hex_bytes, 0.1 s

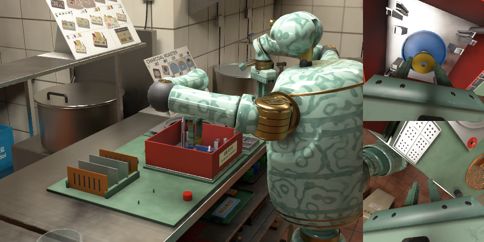R 315 530 1831, 1 100 0, -41 0 91, 25. L 44 612 1606, 0 100 -1, 42 1 91, 55. Base. Camera 1567, 0 32 95, 100 1 0

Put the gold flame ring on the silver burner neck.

800800800800800800C5D800801826800800800929800800800
